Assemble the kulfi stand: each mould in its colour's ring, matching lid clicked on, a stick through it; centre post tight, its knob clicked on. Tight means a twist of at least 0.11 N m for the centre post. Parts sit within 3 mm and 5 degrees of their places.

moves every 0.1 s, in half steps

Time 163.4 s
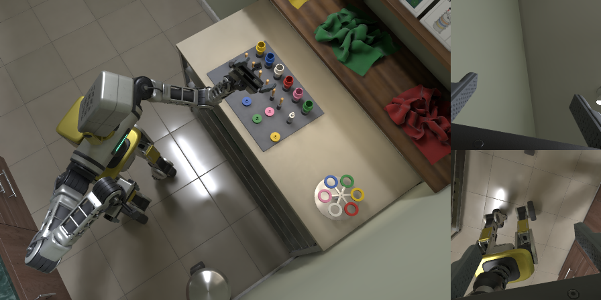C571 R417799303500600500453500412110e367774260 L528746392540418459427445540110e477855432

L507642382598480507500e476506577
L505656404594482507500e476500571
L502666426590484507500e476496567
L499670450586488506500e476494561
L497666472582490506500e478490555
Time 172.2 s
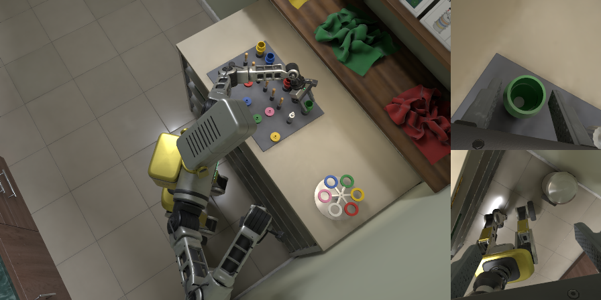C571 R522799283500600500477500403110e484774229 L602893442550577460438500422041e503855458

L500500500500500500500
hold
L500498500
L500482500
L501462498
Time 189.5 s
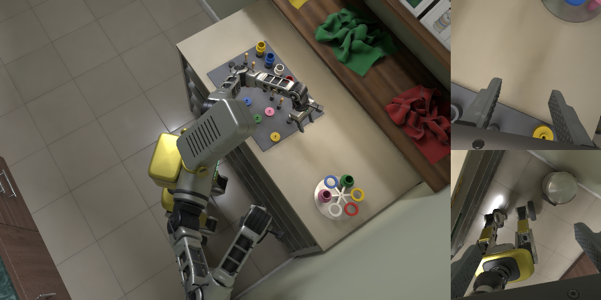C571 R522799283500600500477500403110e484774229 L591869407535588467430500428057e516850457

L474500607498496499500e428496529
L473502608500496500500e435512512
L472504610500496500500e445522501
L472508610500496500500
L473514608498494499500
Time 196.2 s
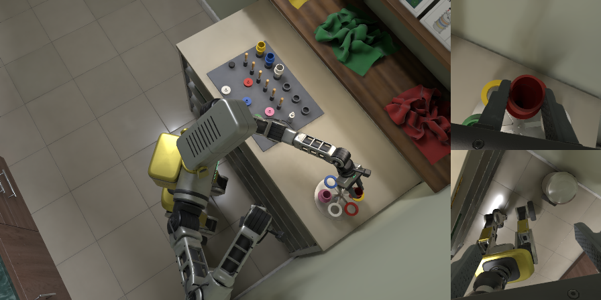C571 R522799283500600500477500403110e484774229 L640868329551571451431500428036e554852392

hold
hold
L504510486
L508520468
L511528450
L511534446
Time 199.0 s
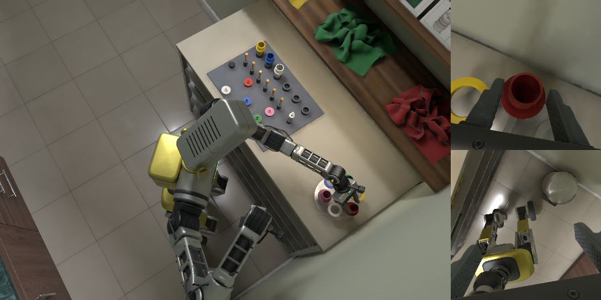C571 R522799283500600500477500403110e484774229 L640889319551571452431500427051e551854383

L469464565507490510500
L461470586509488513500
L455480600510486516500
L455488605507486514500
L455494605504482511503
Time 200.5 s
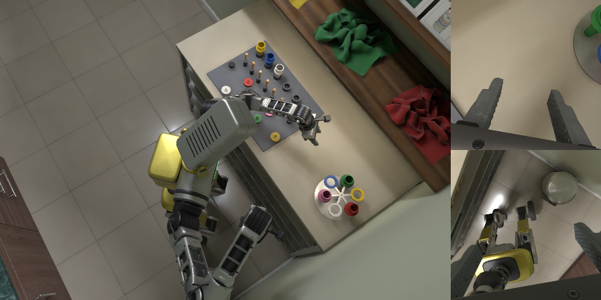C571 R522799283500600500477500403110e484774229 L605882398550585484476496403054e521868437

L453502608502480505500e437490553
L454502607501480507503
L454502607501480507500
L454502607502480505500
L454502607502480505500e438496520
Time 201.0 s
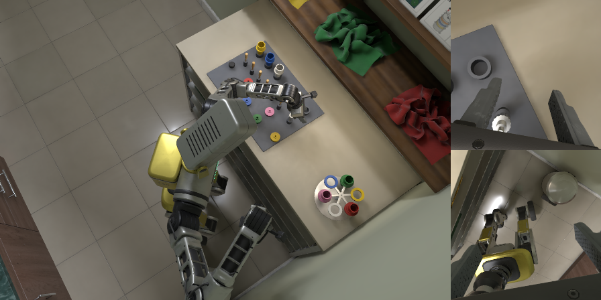C571 R522799283500600500477500403110e484774229 L592882426548588494495496400057e504865449

L454502607502480505500e444500512
L454502607502480505500
L452502606501478507500
L451502608501474507500
L452502606502474505500
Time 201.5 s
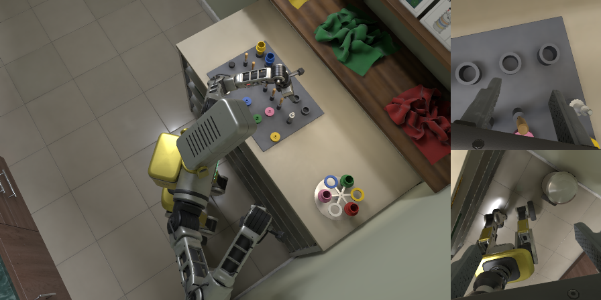C571 R522799283500600500477500403110e484774229 L579882454544590504515497401057e490865452

L456502603503476503500
L457502601503480499500
L456502603504484495500
L458500597506486492500
L467498584504488491500e480506491
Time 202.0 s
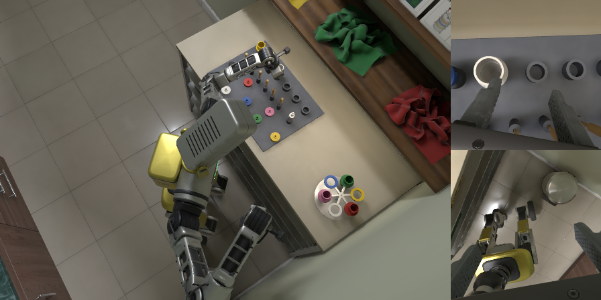C571 R522799283500600500477500403110e484774229 L567882482544589514531499405057e481864451

L475500561503490493500e488506492
L486500535504494495500e493504497
L493500516
hold
L499500502
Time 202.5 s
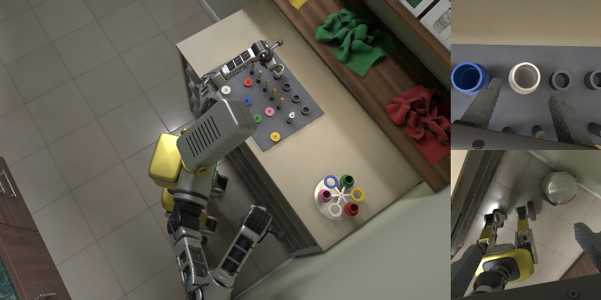C571 R522799283500600500477500403110e484774229 L563882491547587518536500407057e480865450

hold
hold
L510516502
L519532506
L524544511500498500500
L525546509
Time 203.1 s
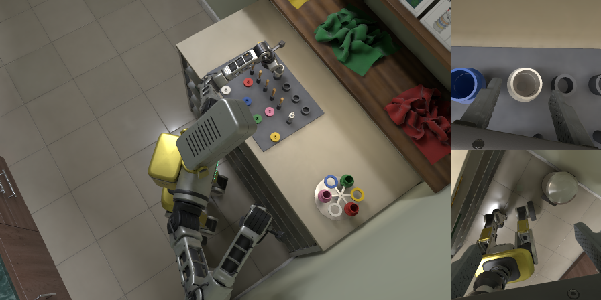C571 R522799283500600500477500403110e484774229 L566888492547587518536500407057e481866450

L521538507
L514524504
L505512502
hold
hold
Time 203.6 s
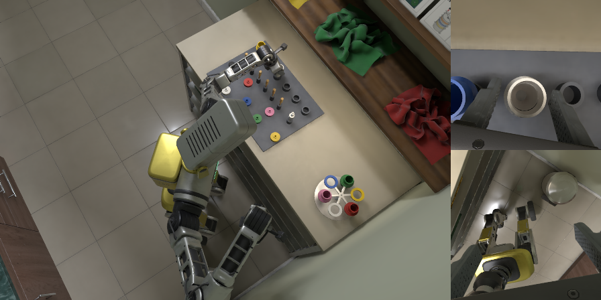C571 R522799283500600500477500403110e484774229 L569894493546587518537500407057e483867450

L500500500500500500469
hold
hold
hold
L500496500
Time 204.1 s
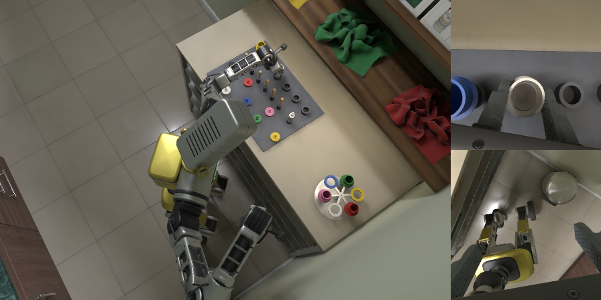C571 R522799283500600500477500403110e484774229 L569894493546587519537500407036e483867450

L500478500
L502458496
L504440486
L511432470500502500500
L521448439500512500500e517494506
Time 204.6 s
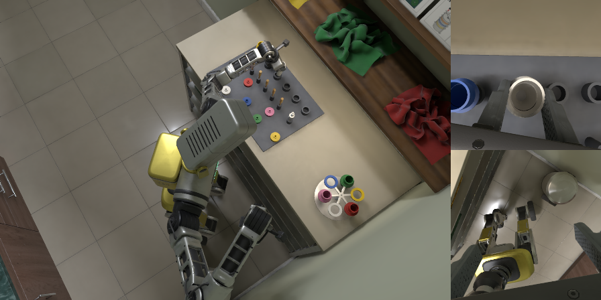C571 R522799283500600500477500403110e484774229 L570882490547586518536500407036e485863453

L530470410500522500500
L534482397498526499500
L536484391497526501500
L537484389499524502500
L535484389500524500500
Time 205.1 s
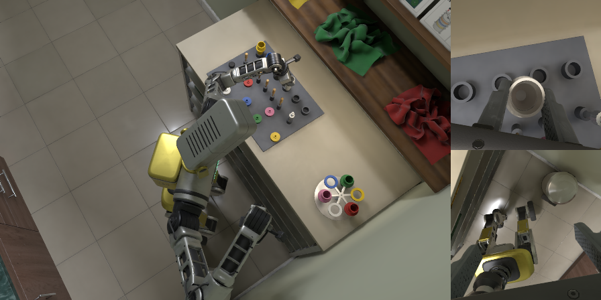C571 R522799283500600500477500403110e484774229 L579876463549587508515500401036e490863453

L534484390498524499500
L536484391498524499500e545492503
L537484389498524499500e552490502
L535484389500524500500e556484501
L534484390500524500500e562482499
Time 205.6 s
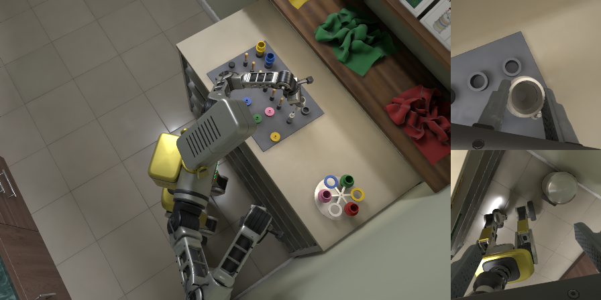C571 R522799283500600500477500403110e484774229 L589871434549587497494500400036e502860454

L534486390498524499500e567484493
L537488389498524499500e572490482
L537490389498524499500e574496468
L535492389498524499500e574504452
L535494389498524499500e575510442
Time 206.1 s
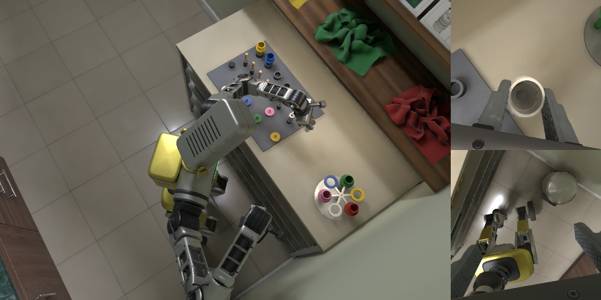C571 R522799283500600500477500403110e484774229 L598869404547587486472500404036e522857448

L536494387498524499500e572512434
L538496388498524499500
L535498389499524497500
L535500389501522498500
L535500389500524500500
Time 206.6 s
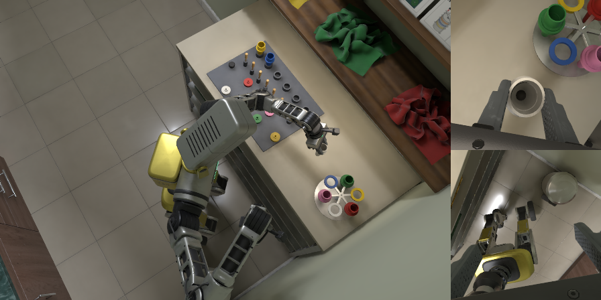C571 R522799283500600500477500403110e484774229 L608868374544587476452500412036e540859429

L535498389498524499500
L534498390498524499500e542490416
L534500390498522499500
L535500389498522499500
L533500392500522500500
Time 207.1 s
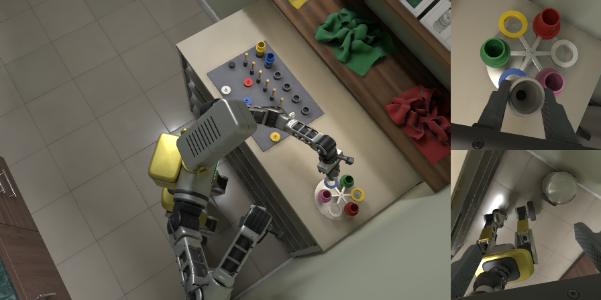C571 R522799283500600500477500403110e484774229 L618868345537587467434500425036e552854407

L527500407500520500500
L522500427499516497500
L514500454498510499500
L508500477498504499500
L503500493498502499500
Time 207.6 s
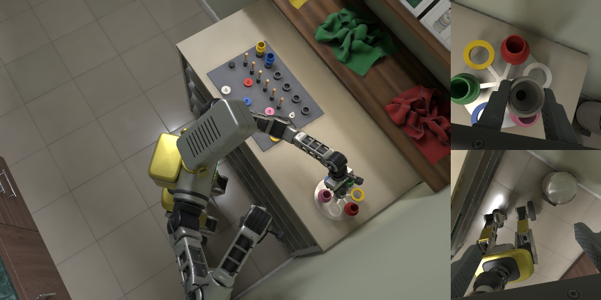C571 R522799283500600500477500403110e484774229 L623868328533587463425500433036e556848394

hold
hold
L502510486
L503520469
L504532451
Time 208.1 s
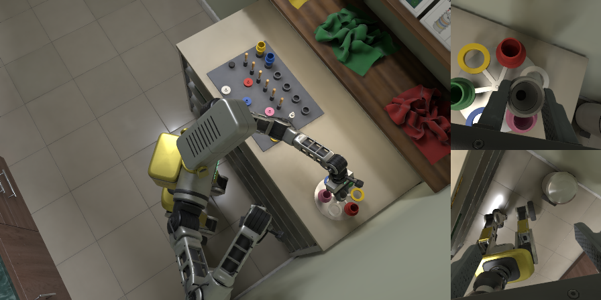C571 R522799283500600500477500403110e484774229 L623870325533587462425500434036e556848392

L505538445
L504542458
L501544474
L500552489e487520485
L500554496
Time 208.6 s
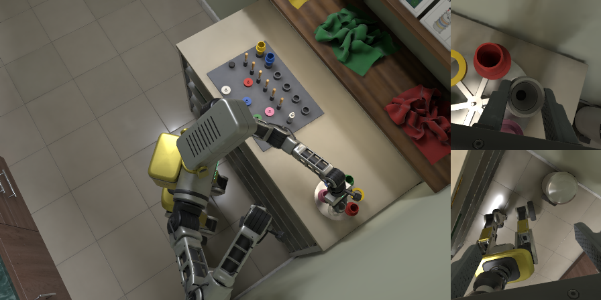C571 R522799283500600500477500403110e484774229 L624882315533587462425500434036e554849384

L500548500
L501536503
L499528502
L500524500
L500520500
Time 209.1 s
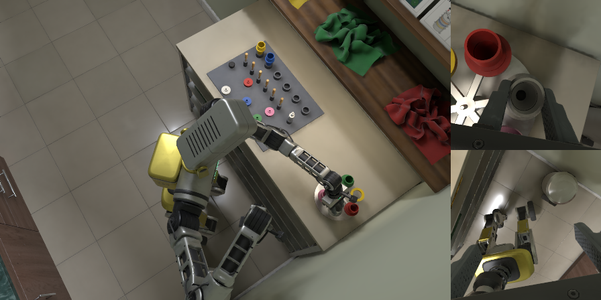C571 R522799283500600500477500403110e484774229 L624892315533586462425500434036e552853383

L500518500
L500510500
hold
hold
L500500500500502500515
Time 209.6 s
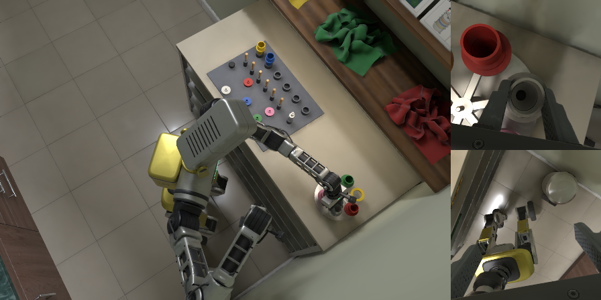C571 R522799283500600500477500403110e484774229 L624894315533586462425500434036e552853383

hold
L500500500
hold
L499498502
L496482505
L492466514500498500500
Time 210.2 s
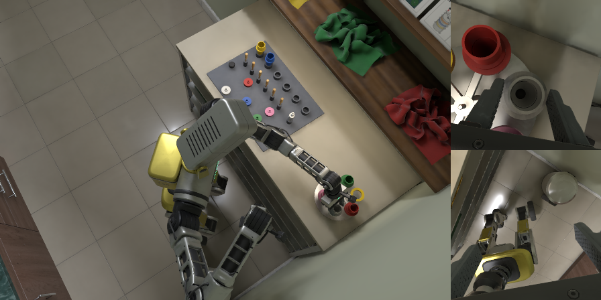C571 R522799283500600500477500403110e484774229 L623891316533586462425500434051e552853384

L485458528501494503500
L478462549505490504500
L471468575507486508500
L464476598509480509500e489522568
L460478609508478510500e483524571
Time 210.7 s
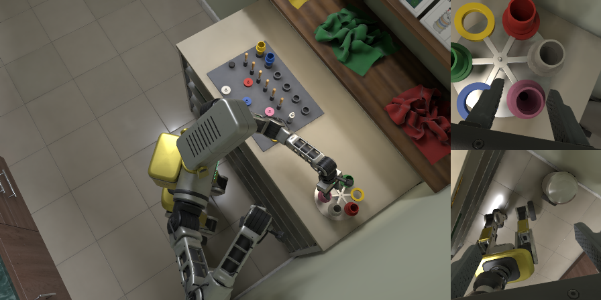C571 R522799283500600500477500403110e484774229 L616883334533590471434500425051e551856397

L457478610508476510503
L457480610510476511500e488500580
L459482611510476511500e491486588
L459484611509478509500e487474597
L457484610507478508500e477478595
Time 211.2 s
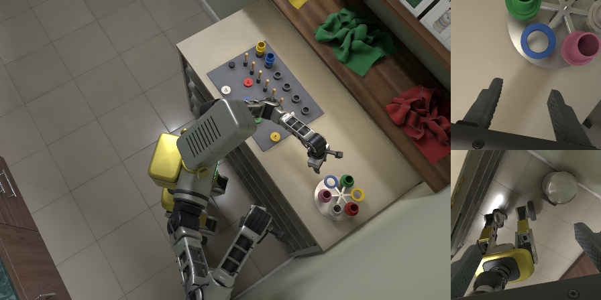C571 R522799283500600500477500403110e484774229 L604877363531594485451502413054e547856420

L457486610505476504500
L458488608502476501500
L460490609501476498500
L460492609499476497500
L459494611499478497500
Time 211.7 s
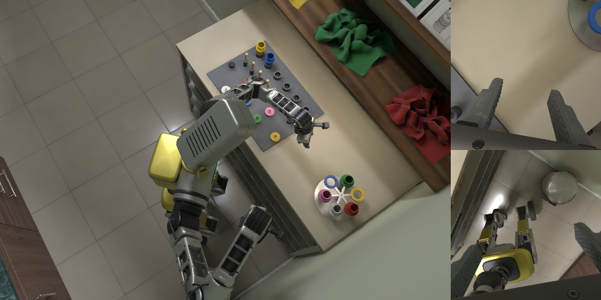C571 R522799283500600500477500403110e484774229 L593874392534594493472503404054e533852444

L460496607498478499503e421460583
L466496594500480500500e430456567
L471498579501484498500e434440563
L473500569501486498500e439424558
L476498562501486498500e444446541
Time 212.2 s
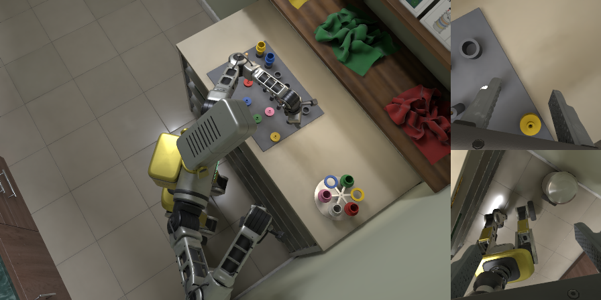C571 R522799283500600500477500403110e484774229 L584873415537593498488503401057e513837463

L479498556500488500500e448498518
L480502555500488500500e450544499
L477502560501486498500
L471502579501484498500
L462504599501480498500
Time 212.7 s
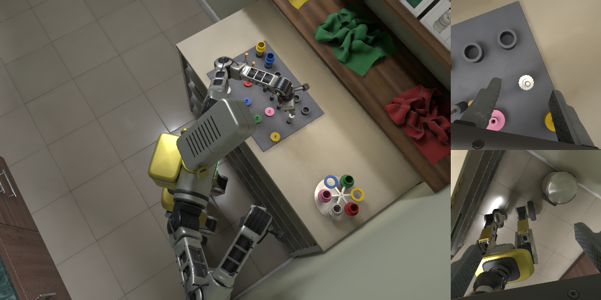C571 R522799283500600500477500403110e484774229 L577873433538592502500502400057e498845464

L459508611501476498500
L458510613501476498500
L458512613502476496500
L459512611501476492500
L460514609503476488500
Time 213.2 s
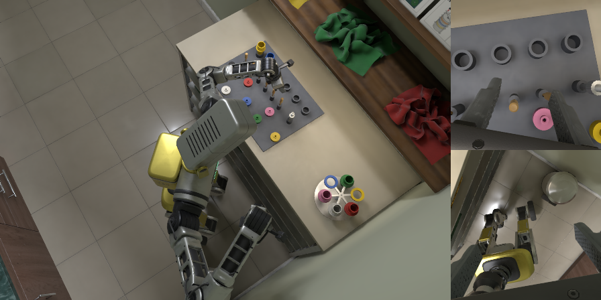C571 R522799283500600500477500403110e484774229 L566876462542590511522502402057e480857457

L461516610505476485500
L461518610506476483500
L461518610506476481500
L461520610507476484500
L463520606507478484500
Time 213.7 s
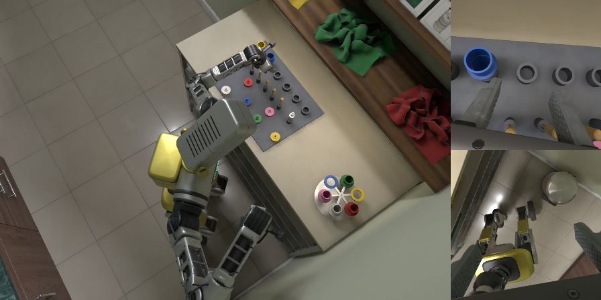C571 R522799283500600500477500403110e484774229 L555880492551582526543501410057e468863449

L469516589505482485500
L475512570504484486500
L487508544503490493500
L492506523502494496500
hold
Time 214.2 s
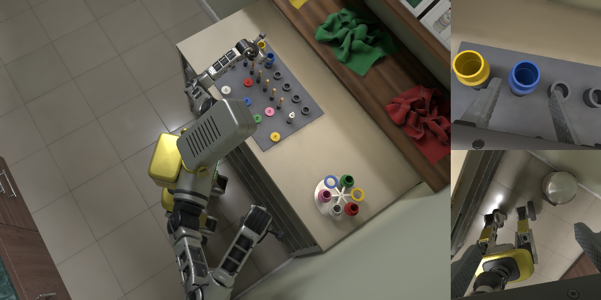C571 R522799283500600500477500403110e484774229 L550883506555577533552500414057e466865446

L499500502
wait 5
L503500499
hold
L500500500
hold
L500502500
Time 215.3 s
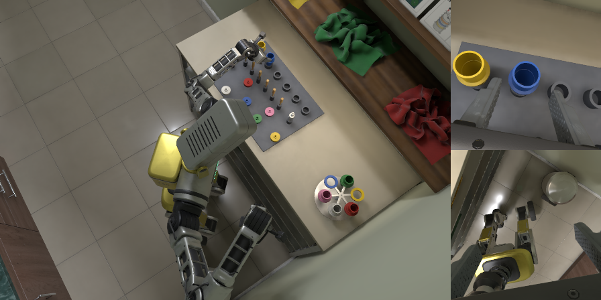C571 R522799283500600500477500403110e484774229 L550883506555577533552500415057e466865446

L508514506
L518528513
L528538517
L529540518
L524532515
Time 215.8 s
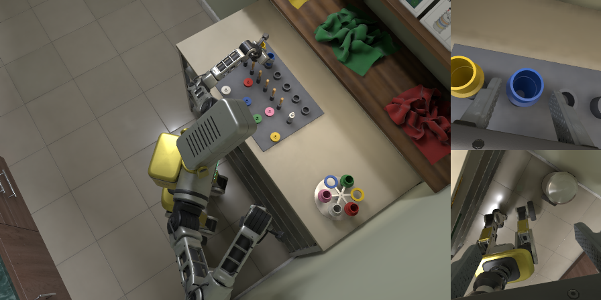C571 R522799283500600500477500403110e484774229 L555890509555577533552500415057e470866447

L517522510
L509512504
hold
hold
L498498499500500500469
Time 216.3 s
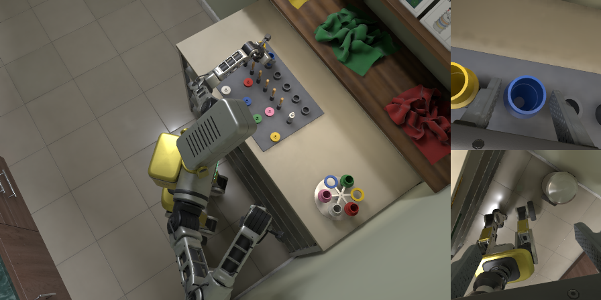C571 R522799283500600500477500403110e484774229 L558893510555577533552500415057e472866448

hold
L500500500
hold
L500498500
L500480500
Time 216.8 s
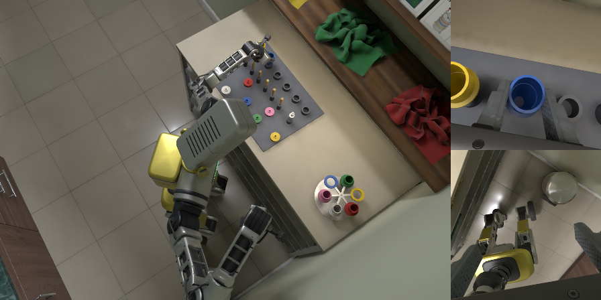C571 R522799283500600500477500403110e484774229 L557893510555577533552500415037e472866448

L501458498
L506440487
L513434471500502500500
L524452443500512500500
L534476419500522500500
